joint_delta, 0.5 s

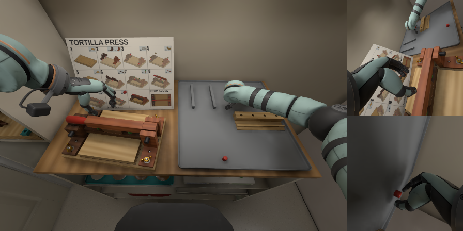R joints 72 46 -79 69 57 -112 81, 611 -397 24, -23 -82 -52, 96 -26 0, 17, tips 13 19 104, 13 60 105, 5 37 62. L joints 60 91 -37 134 112 -69 37, 403 208 203, 0 0 -100, -70 71 0, 38, tips 13 -14 104, 20 -64 105, 5 -65 105. Torso joints 237. Base. Camera 143 1 505, 61 1 -79, 1 -100 0

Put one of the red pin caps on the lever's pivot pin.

R495496498493493509500491t500508500i500492500m500499500 L500500500500500500500501t500501500m500500500 B500500500
